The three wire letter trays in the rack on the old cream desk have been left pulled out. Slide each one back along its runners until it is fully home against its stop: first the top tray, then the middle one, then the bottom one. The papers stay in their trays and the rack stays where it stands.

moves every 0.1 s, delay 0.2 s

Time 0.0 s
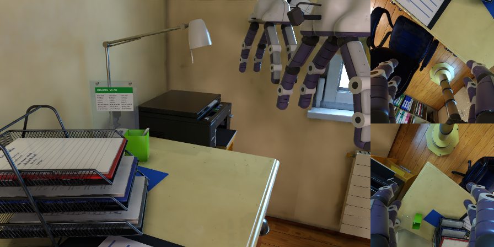C519 R568536497500600500524500403202t529383735i529616735m471616735r471384735e605470608 L571542389500600500476500597202t529617735i529383734m471383734r471617734e658444310

hold
R497501496498501501500
R492504490496503502500
R486507483492506503500
R481509477489507504500
R477510473487508505500e496513508
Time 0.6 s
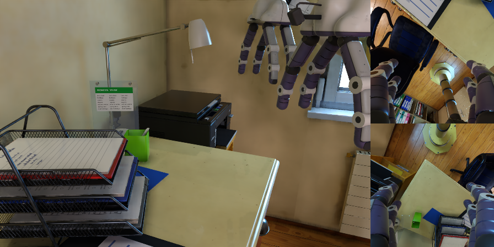C519 R565538494498600496520496402202t529383735i529616735m471616735r471384735e604471608 L572542389500600500476500597202t529617735i529383734m471383734r471617734e658444310

R476510471485509506500e497512509
R474509469484510507500
R473509470483510507500
R472507471483510507500
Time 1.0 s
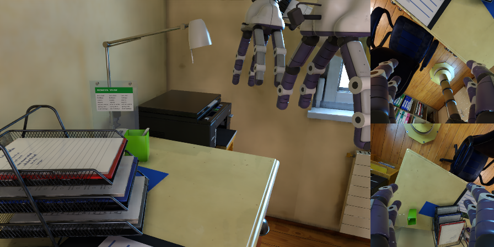C519 R555542481489597479508479402202t529383735i529616735m471616735r471384735e602476609 L572542389500600500476500597202t529617735i529383734m471383734r471617734e658444310

R472507471483510507500e496516510
R473506472484510507500
R472505472483510508500
R472505473483510508500
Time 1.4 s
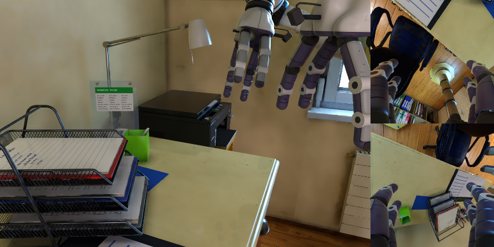C519 R542545467476589461496459409202t529383735i529616735m471616735r471383735e600482611 L571542389500600500476500597202t529617735i529383734m471383734r471617734e658444310

R471504475483510507500
R472503475484509507500e496515503
R472503476484509508500
R472502477484510508500
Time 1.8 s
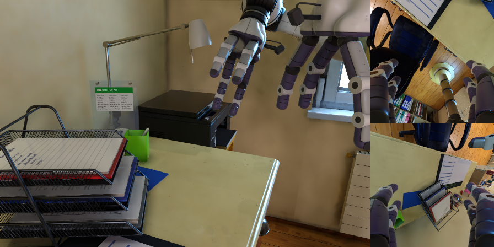C519 R528546455462576447487439422202t529383735i529617735m471617735r471383735e597489611 L571542389500600500476500597202t529617735i529383734m471383734r471617734e658443310

R473502478484510508500
R473502479484510508500
R472502479484510508500
R472501481484510508500
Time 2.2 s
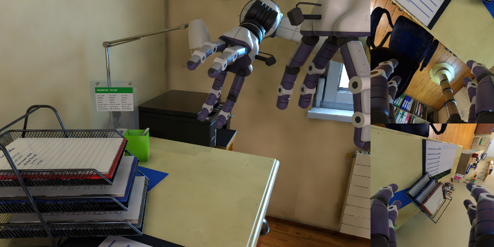C519 R515547445447559440483422439202t529383735i529617735m471617735r471383735e594496609 L571542389500600500476500597202t529617735i529383734m471383734r471617734e658443310

R474501482484510508500
R474500483484511508500e490556484
R472501483484511508500
R473501484484510508500
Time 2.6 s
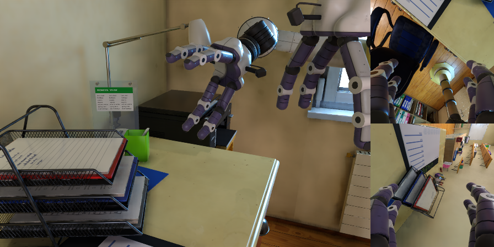C519 R502546436433540438483410461202t529383735i529617735m471617735r471383735e590513603 L571542389500600500476500597202t529617735i529383734m471383734r471617734e658443310

R474501486484511508500
R474503486485511508500
R475505484488509507500e502551467
R480507486492506505500e503536473
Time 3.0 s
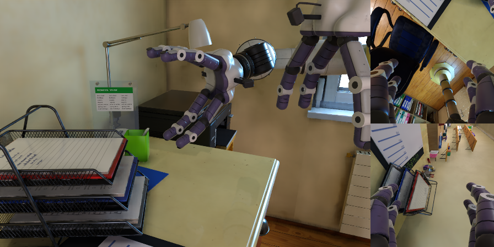C519 R489545430421521442486402483202t529383735i529617735m471617735r471383735e587536593 L571542389500600500476500597202t529617735i529383734m471383734r471617734e658444310

R488506490495503504500e502522481
R494505495e502515491
Re501508496
R499501500
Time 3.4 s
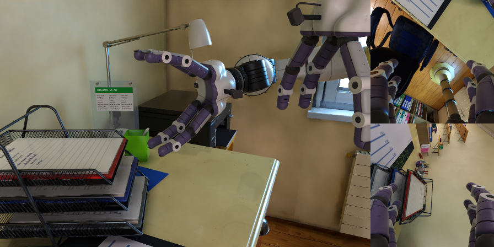C519 R481547424417512446490401494202t529383735i529617735m471617735r471383735e587550582 L571542389500600500476500597202t529617735i529383734m471383734r471617734e658443310

hold
hold
R494503501
R486507503
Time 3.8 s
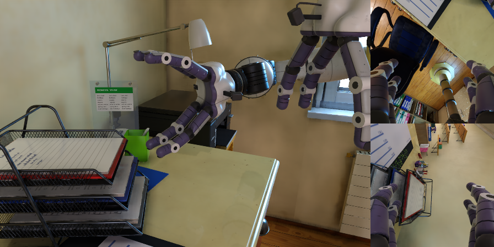C519 R481547424416511446491401494202t529383735i529617735m471617735r471383735e587552581 L572542389500600500476500597202t529617735i529383734m471383734r471617734e658444310

R478512504
R471515505e500504494
R470512503e500501493
R472506501e499498489
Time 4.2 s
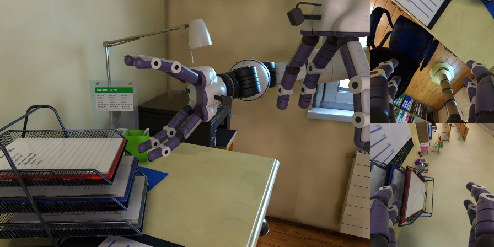C519 R473551425416511446491401494202t529383735i529617735m471617735r471383735e588554580 L571542389500600500476500597202t529617735i529383734m471383734r471617734e658443310

R472501499e499494487
R469500499e498491483
R467500499e499492482
R470500499e499492481
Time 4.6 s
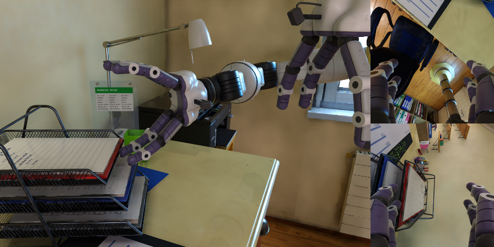C519 R460554426416511446491401494202t529383735i529617735m471617735r471383734e587553575 L572542389500600500476500597202t529617735i529383734m471383734r471617734e658443311

R475500499e499492482
R480500500
R485500500
R488499500
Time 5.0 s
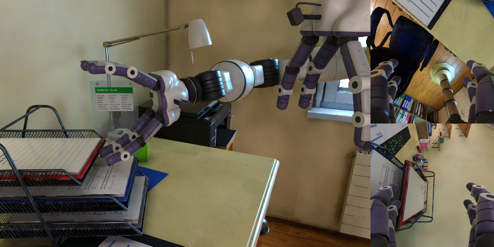C519 R448554425417511446491401494202t529383735i529617735m471617735r471383734e587549567 L572542389500600500476500597202t529617735i529383734m471383734r471617734e658443311

R492499500
hold
Rr500503501
hold
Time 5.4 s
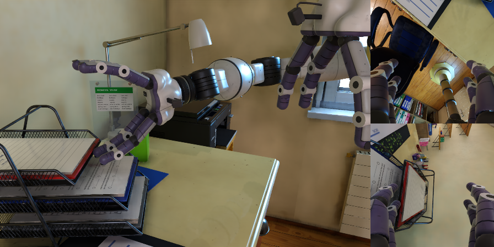C519 R444554425417512446489401494202t529383735i529617735m471617735r471381734e587546563 L572542389500600500476500597202t529617735i529383734m471383734r471617734e658444311

Rr500503501
R503501501
R512501501r500503502
R525500502
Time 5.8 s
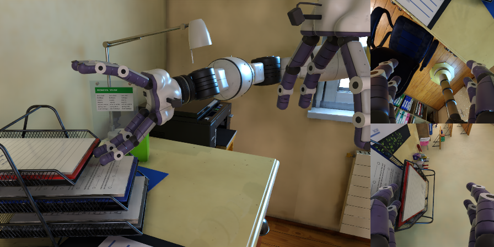C519 R444554425416513446489401494202t529383735i529617735m471617735r471382734e587546563 L572542389500600500476500597202t529617735i529383734m471383734r471617734e658444310

R538499502r500499500e501515526
R545499502e501513527
R548500501e502513525
R550504501e504516525
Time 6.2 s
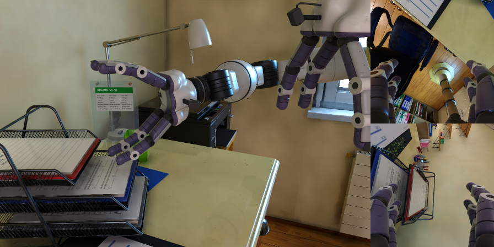C519 R457553426416511447491401494202t529383735i529617735m471617735r471384735e587550571 L571542389500600501476499597202t529617735i529383734m471383734r471617734e658444310

R549507502e504517519
R537519501e506522514
R520535500e507528505
R500538498e507526498
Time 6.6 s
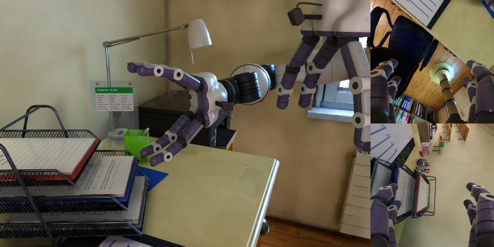C519 R479556427416511446491401494202t529383735i529617735m471617735r471383735e588557582 L572542389500600501476499597202t529617735i529383734m471383734r471617734e658444310

R484529498e504517491
R476516498e501506490
R474507499e499498490
R472502499e497492488
